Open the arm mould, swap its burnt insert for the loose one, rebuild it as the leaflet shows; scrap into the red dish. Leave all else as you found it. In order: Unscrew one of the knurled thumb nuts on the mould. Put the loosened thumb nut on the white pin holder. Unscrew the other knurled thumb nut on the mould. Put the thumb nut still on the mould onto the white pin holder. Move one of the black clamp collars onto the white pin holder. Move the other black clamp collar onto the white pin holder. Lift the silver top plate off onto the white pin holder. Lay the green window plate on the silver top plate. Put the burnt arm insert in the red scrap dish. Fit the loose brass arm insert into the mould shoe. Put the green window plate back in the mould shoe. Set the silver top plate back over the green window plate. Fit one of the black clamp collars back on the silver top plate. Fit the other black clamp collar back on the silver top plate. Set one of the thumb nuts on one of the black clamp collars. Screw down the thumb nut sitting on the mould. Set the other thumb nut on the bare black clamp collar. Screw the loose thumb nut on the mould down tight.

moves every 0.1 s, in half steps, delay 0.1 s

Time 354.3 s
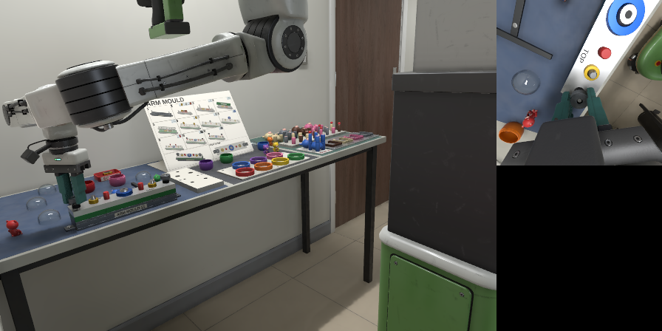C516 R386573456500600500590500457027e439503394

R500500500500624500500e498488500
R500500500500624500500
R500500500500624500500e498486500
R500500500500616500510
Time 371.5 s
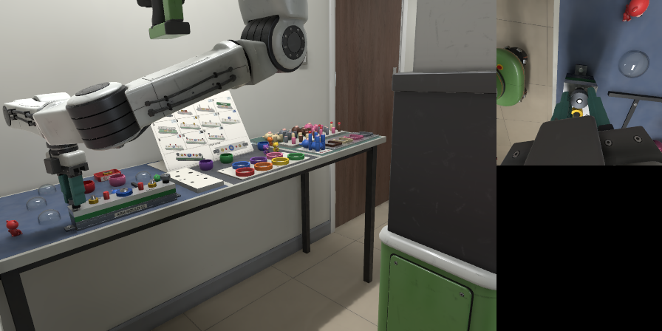C516 R386574456500600500437500578029e441512394

R500500500500624500500e497480495
R500500500500624500500
R500500500500624500500e496484499
R500500500502624500500
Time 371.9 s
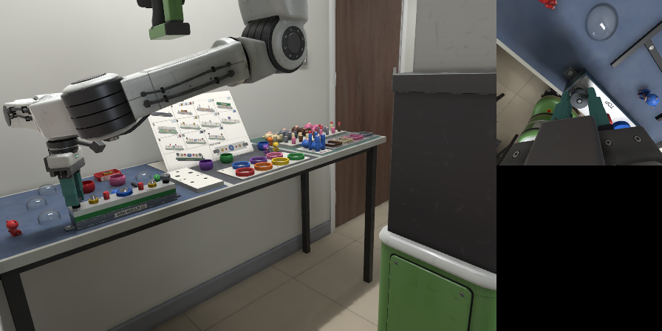C516 R386574456500600500522500598029e440509394

R500500500502624500500e496484499
R500500500500624500500
R500500500500624500500
R500500500500624500500e498484498
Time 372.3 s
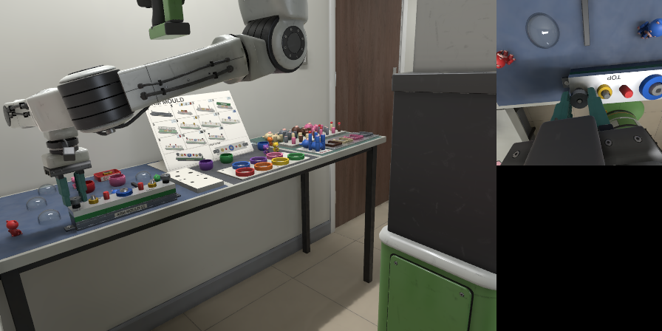C516 R386574456500600500584500554029e440506394

R500500500500624500500
R500500500500624500500
R500500500500624500500e498490500
R500500500500624500500
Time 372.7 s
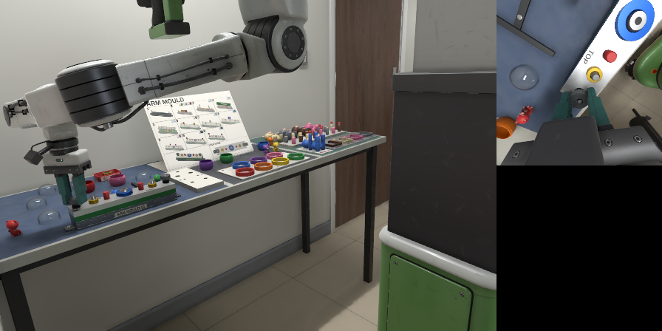C516 R386574456500600500594500467029e439504393

R500500500500624500500e498488500
R500500500500624500500
R500500500500624500500e498492502
R500500500500624500500
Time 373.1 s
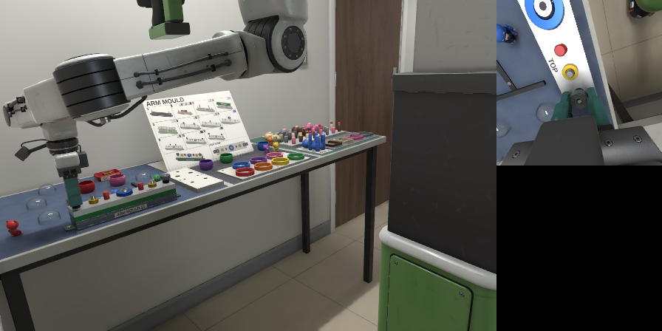C516 R386574456500600500533500406029e439502394

R500500500500616500510e498492502
R500500500500574500507
hold
R500500500500504500500
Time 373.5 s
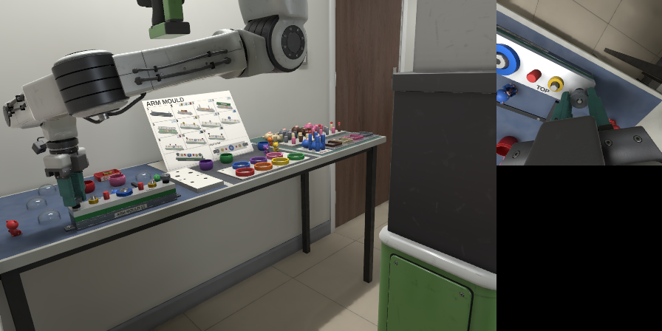C516 R386574456500600500479500402035e438501394

hold
hold
hold
hold
R502500500500452500500
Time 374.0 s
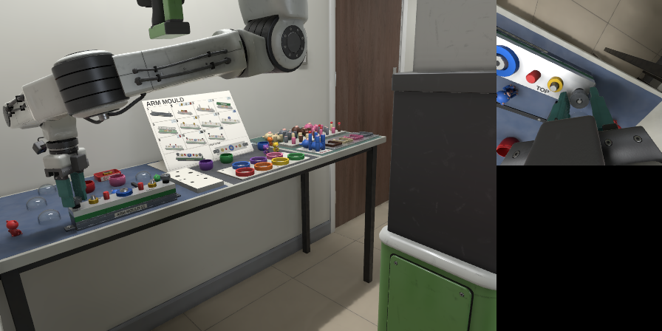C516 R386574456500600500479500402036e438501394

R502500500500404500500e500502500
R500498500500382500500
R500498500500380500500
R500500500500380500500e502506498
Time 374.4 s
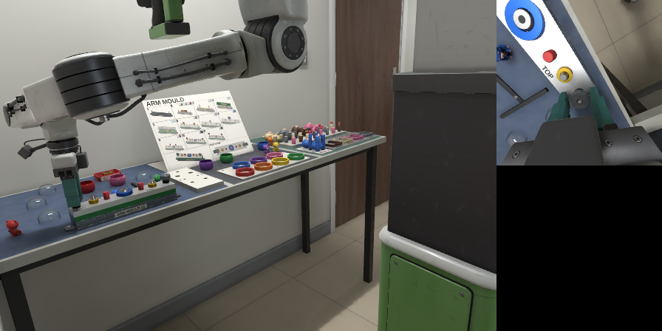C516 R386574456500600500553500415036e439502394

R500500500500380500500
R500498500500380500500
R500500500500380500500e502510500
R500500500500380500500
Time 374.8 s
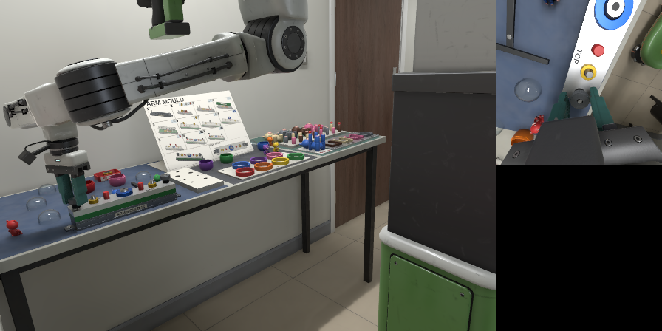C516 R386574456500600500599500485036e439504393

R500500500500380500500e502510500
R500500498500380500500
R500498498500380500500e502506498
R502500500500380498500
